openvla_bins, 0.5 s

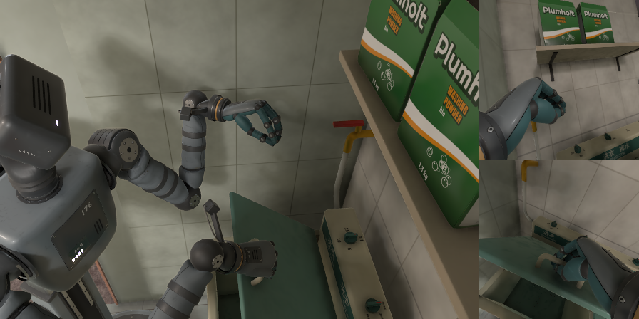R 41 230 973, 1 40 92, 99 -14 5, 0, tips 16 47 122, 26 53 125, 4 49 122, -13 50 121, -26 51 108. L 76 -47 968, 64 77 -4, -66 57 49, 0, tips 15 -41 124, 21 -51 126, 4 -49 125, -12 -51 122, -27 -53 109. Camera 1881, 0 -69 -73

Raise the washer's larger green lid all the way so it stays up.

181 98 104 130 133 124 0 128 130 126 128 129 128 128 128 128 128 128 128 127 129 128 101 163 145 167 145 157 0 128 128 128 128 128 128 128 128 128 128 128 128 128 128 128
